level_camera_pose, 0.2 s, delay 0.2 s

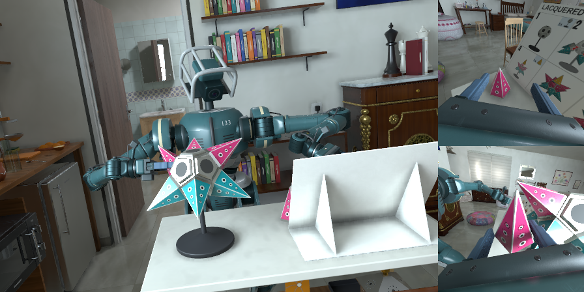R -185 299 1176, 100 5 -3, -1 -33 -94, 74. L 406 372 1158, 73 38 -56, -64 11 -76, 88. Base. Camera 512, -2 21 98, 99 12 0
R454575544600505497499467406074 L602593539573538444436511424088 B500500500

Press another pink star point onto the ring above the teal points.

R449564519594466491479465409065 L605597541582537456448516416088
